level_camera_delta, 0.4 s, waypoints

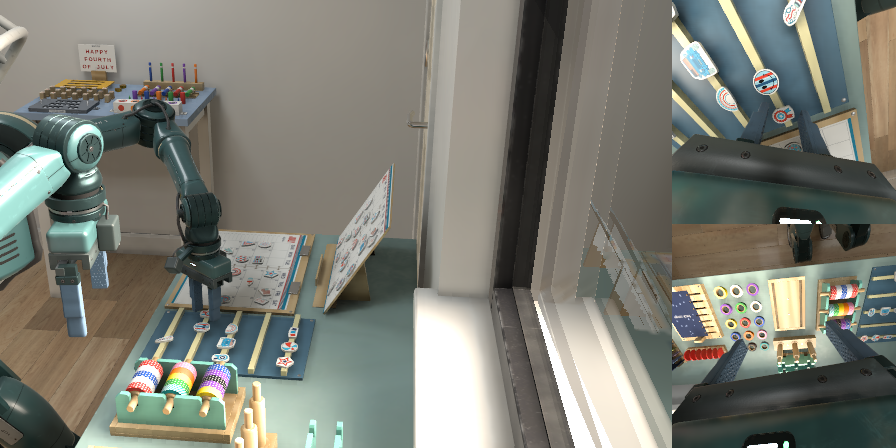R -303 499 870, 0 100 0, -5 0 100, 110. L -240 780 1335, -1 100 0, -74 -1 67, 42. Base. Camera 795, 1 41 91, 100 -2 0

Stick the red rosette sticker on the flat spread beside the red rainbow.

R500500500 L500501500500500500485 B500500500
